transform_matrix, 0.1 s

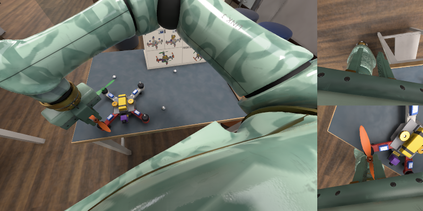R 371 92 104, -1 -1 -100, 46 -89 0, 15. L 375 404 122, 0 0 -100, 75 -67 0, 33. Base. Head -29 60. Camera 150 -31 435, 44 -24 -87, -48 -88 0
right matrix: 0.887 0.462 -0.008 0.371 0.462 -0.887 -0.008 0.092 -0.011 0.003 -1.000 0.104; gripper: 0.015
left matrix: 0.667 0.745 0.000 0.375 0.745 -0.667 0.003 0.404 0.002 -0.002 -1.000 0.122; gripper: 0.033
base: 0.000 0.000 0.000
head: -0.498 1.050

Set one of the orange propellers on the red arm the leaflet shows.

right matrix: 0.887 0.461 0.000 0.373 0.461 -0.887 -0.003 0.093 -0.002 0.003 -1.000 0.102; gripper: 0.007
head: -0.496 1.049
